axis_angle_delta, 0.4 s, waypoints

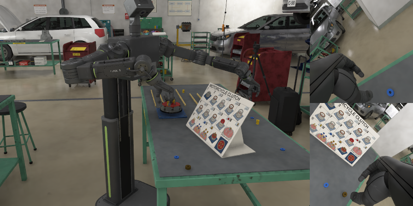R 457 -297 1136, 0 1 -100, 64 77 0, 15, tips 13 20 104, 13 58 105, 5 36 62, -8 34 55, -18 33 50. L 608 512 1003, -1 1 -100, -64 -76 0, 19, tips 12 -17 104, 13 -62 106, 5 -37 62, -8 -34 56, -18 -33 50. Base. Camera 1067 -1230 1504, -55 77 -31, 82 58 0

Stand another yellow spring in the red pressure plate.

right position: -0.3 0.1 0.1; rotation: -0.41 -0.88 0.23 0.1; gripper: 1.5; thumb: 0.0 0.0 0.0; index: 0.0 0.0 0.0; ring: 0.0 0.0 0.0; little: 0.0 0.0 0.0
left position: -0.2 0.1 0.1; rotation: -0.22 -0.95 0.20 0.2; gripper: 2.0; thumb: 0.0 0.0 0.0; middle: 0.0 0.0 0.0; ring: 0.0 0.0 0.0; little: 0.0 0.0 -0.1
base: 3.0 -2.6 -4.3
